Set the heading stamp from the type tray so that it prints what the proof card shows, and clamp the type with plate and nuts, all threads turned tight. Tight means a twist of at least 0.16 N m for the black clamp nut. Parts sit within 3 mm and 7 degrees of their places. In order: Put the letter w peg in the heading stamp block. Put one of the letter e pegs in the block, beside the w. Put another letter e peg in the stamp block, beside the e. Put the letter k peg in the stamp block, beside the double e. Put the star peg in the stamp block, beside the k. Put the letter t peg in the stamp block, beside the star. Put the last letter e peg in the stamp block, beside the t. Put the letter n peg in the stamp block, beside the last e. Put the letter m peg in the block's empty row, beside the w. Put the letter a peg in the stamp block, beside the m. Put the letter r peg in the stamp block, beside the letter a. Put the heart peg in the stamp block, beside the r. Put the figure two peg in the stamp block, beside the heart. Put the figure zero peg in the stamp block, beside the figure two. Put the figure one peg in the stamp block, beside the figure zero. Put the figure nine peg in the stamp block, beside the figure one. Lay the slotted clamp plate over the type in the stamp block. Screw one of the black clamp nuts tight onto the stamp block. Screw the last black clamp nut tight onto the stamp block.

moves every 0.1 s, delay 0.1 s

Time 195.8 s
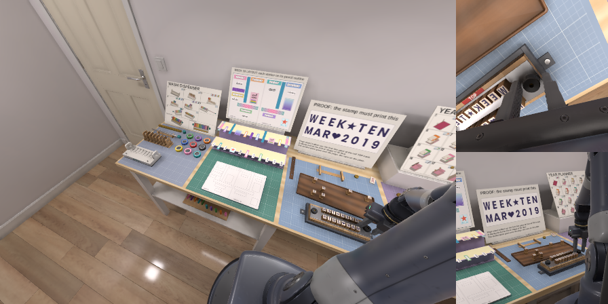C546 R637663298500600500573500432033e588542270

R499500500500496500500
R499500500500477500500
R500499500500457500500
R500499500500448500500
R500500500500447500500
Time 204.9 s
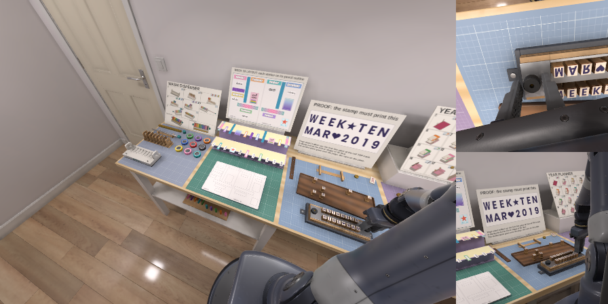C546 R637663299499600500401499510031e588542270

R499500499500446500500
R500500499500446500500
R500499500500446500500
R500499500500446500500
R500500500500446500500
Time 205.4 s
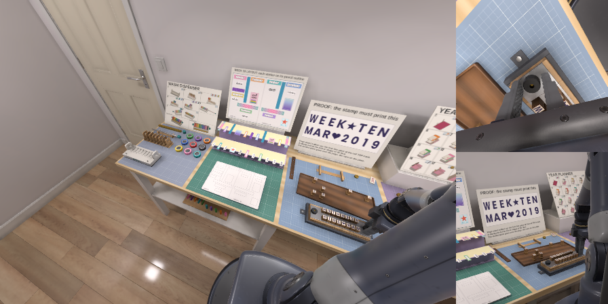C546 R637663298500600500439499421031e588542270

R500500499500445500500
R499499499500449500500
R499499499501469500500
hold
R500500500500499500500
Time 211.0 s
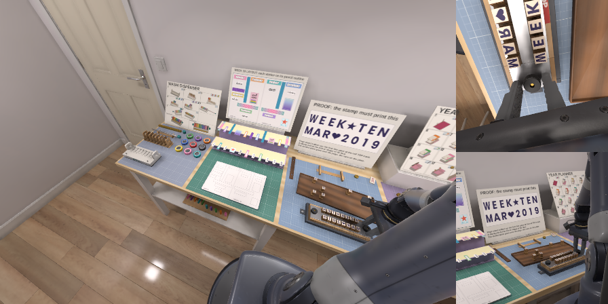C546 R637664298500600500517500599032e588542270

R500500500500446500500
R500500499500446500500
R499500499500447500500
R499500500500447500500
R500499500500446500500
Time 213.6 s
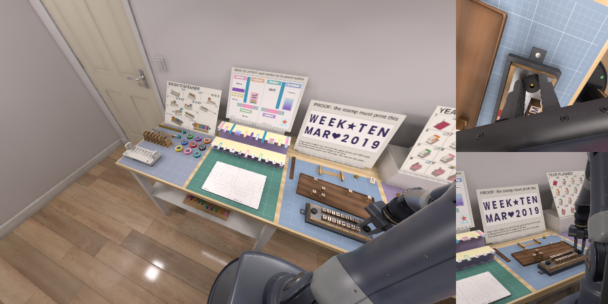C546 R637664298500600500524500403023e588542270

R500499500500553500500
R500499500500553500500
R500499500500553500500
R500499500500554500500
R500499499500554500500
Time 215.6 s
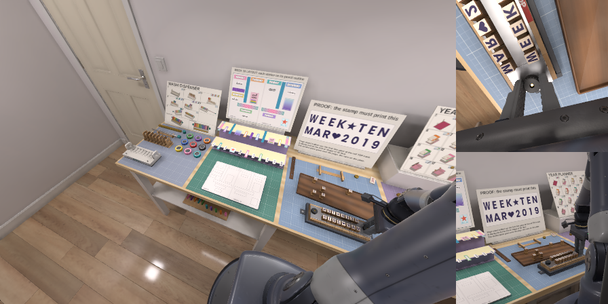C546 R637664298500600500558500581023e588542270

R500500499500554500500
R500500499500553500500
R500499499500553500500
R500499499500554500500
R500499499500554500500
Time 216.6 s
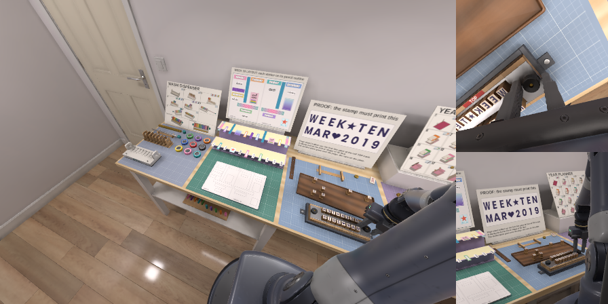C546 R637664298500600500572500431031e588542270

R499500500500477500500
R500500500500457500500
R500500500500447500500
R500499500500445500500
R499499499500446500500
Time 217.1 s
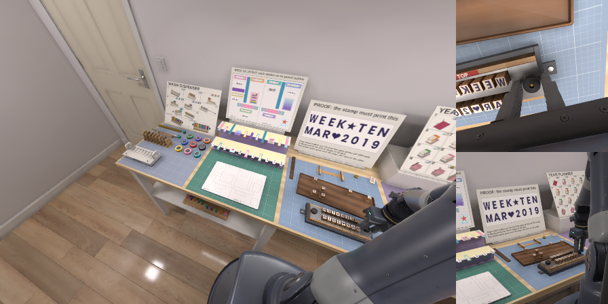C546 R637664299500600500598500478031e588542270

R499500499500447500500
R500500500500445500500
R500499500500445500500
R500499499501447500500
R500500499501447500500
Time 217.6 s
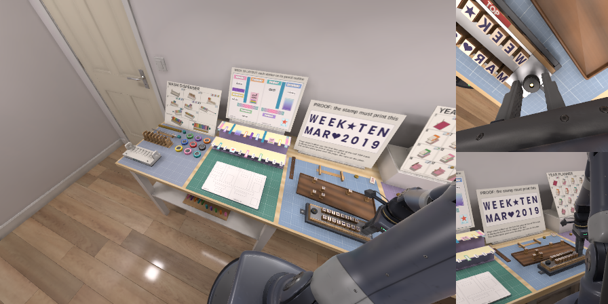C546 R637664299500600499568501573031e588542270

R500500500500446500500
R499500500500445500500
R499499500500446500500
R500499499500447499500
R500500500500446499500
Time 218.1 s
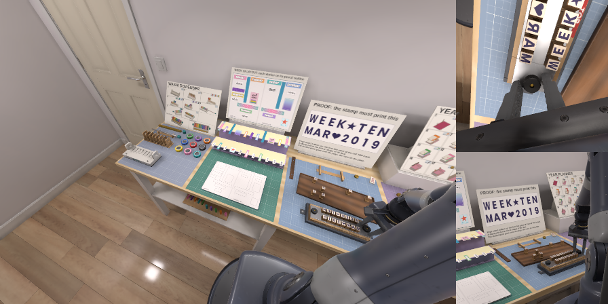C546 R637664298499600500473500596031e588542270

R500500500500446500500
R500499500500447500500
R500499499500446500500
R499500499500446500500
R499500499500446500500
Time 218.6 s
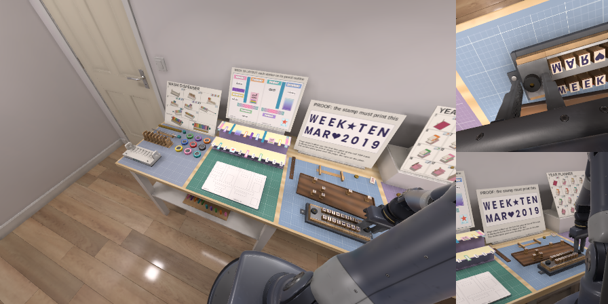C546 R637664299499600500404500527031e588542270

R500500500500445499500
R500499500500449499500
R499499500500469500500
hold
hold
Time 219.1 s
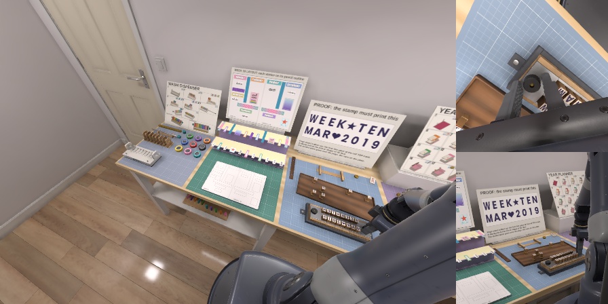C546 R637664299500600500418500443031e588542270

R500500499500500500469
hold
hold
hold
hold
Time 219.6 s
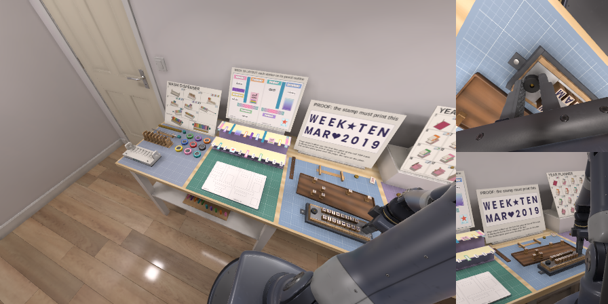C546 R637664298499600500419499442023e588542270

hold
R500500500500521500500
R500500500500541500500
R500500500500548500500
R500500500500549500500
R500500500500549500500
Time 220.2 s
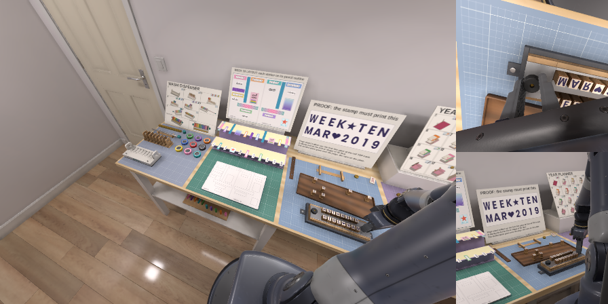C546 R637664299500600500400500496023e588542270

R500500500500549500500
R500500500500549500500
R500500500500549500500
R500500500500550500500
R500500499500549500500
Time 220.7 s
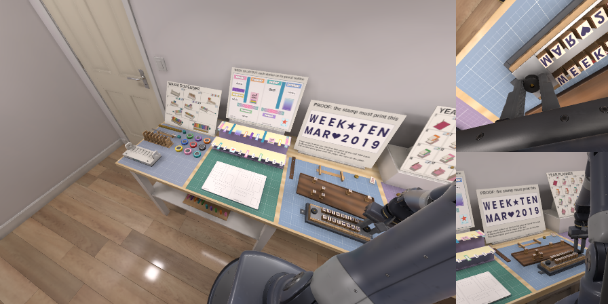C546 R637664299500600500437500578023e588542270

R500500499500548500500
R500500499500548500500
R500500500500549501500
R500500500500549501500
R500500499500549500500
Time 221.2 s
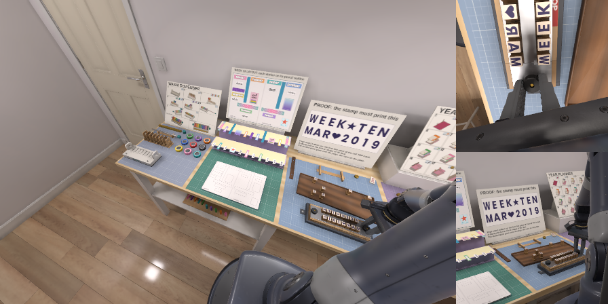C546 R637664299499600500525501597023e588542270

R500500499500547500500
R500500499500543500500
R500500499500536500500
R500500499500534500500
R500500499500533500500
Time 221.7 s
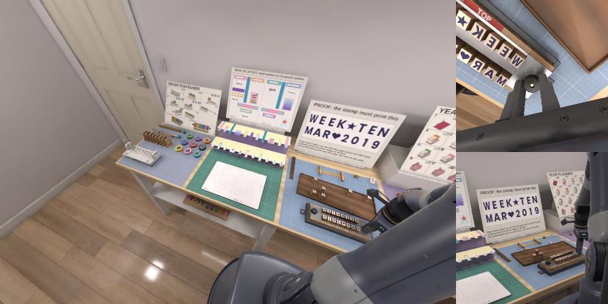C546 R637664298500600500587500550023e588542270

R500500499500532500500
R500500499500533500500
R500500499500533500500
R500500499500531500500
R500500500500520500500
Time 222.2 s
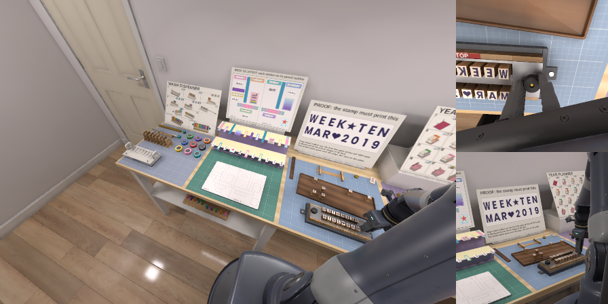C546 R637664298500600500600500491023e588542270

hold
hold
hold
R500499500500510500500
R500499500500517500500
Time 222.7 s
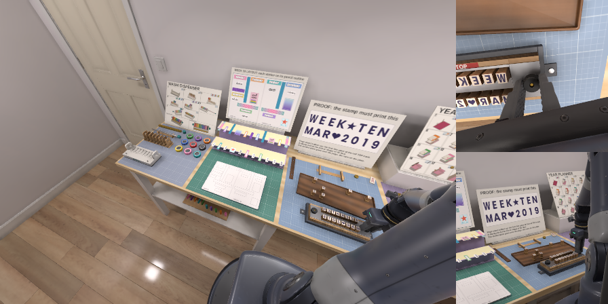C546 R637664298499600500598501478023e588542270

R500499500500512500500
hold
R500500499500501500500
hold
R500500500500501500510
R500500500500501500509
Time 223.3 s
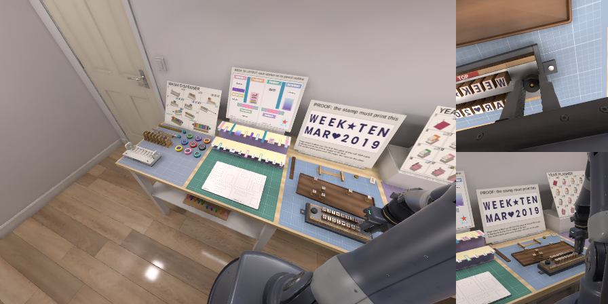C546 R637664298499600500593501464023e588542270

hold
hold
R500498499
R499491499
R499482499
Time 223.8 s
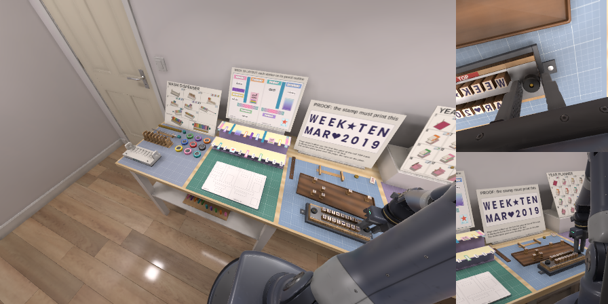C546 R637663298499600500593501464032e588542270

R497467496
R494454490500502500500
R487447478500505500500
R480445467500507500538
R474450457500509500500
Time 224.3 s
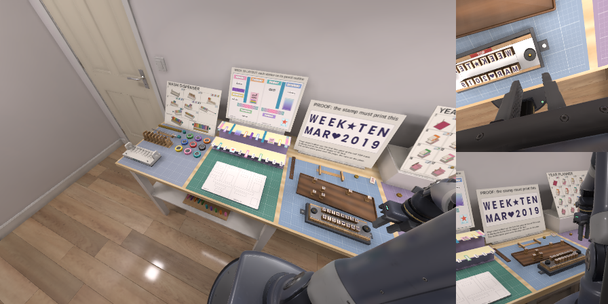C546 R633641292500600500591500459032e575534261

R471458450500510500500
R472474452499510500500
R475488459499509501500
R483497471499506501500
R490500482499504500500
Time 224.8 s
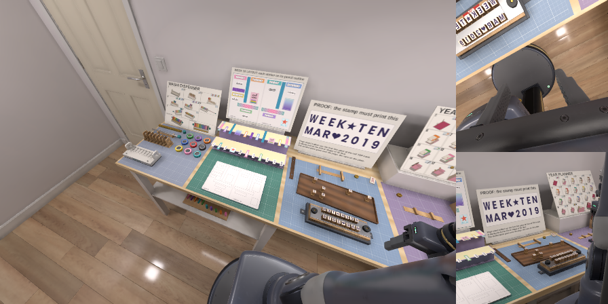C546 R623624273500600501582500443070e552526251

R496501492
R499500498
hold
R500500500
hold
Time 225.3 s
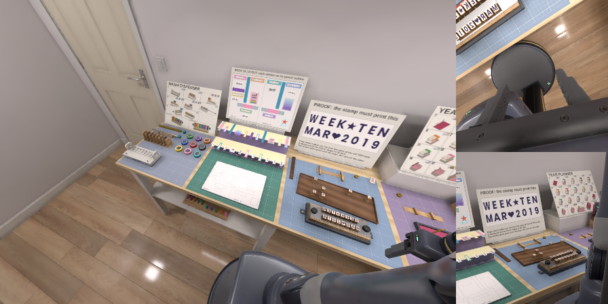C546 R621624270501600500581499441070e549526250

hold
hold
hold
hold
hold
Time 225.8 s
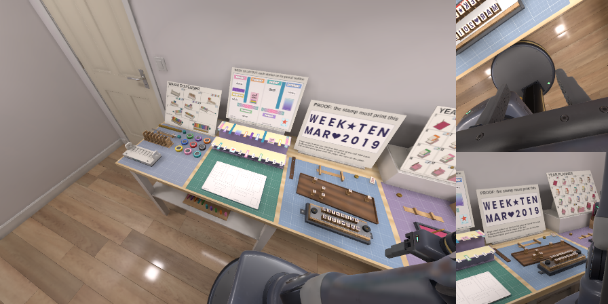C546 R621624270500600500581499441070e549526250

done
